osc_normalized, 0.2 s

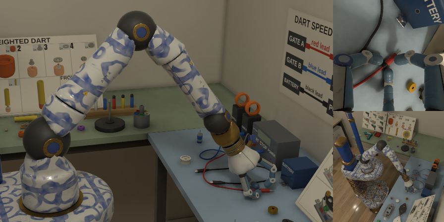R 624 -126 8, 50 -24 -83, -1 -96 27, 24, tips 0 -20 133, 17 10 133, -17 10 132. Base. Camera -169 -1089 722, 42 83 -37, 90 -44 3

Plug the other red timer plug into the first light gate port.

[-0.002, 0.001, -0.001, 0.000, 0.000, 0.000, 0.80, 0.000, 0.043, -0.005, -0.027, -0.021, 0.004, 0.022, -0.008, 0.000, 0.000, 0.000, 0.000]
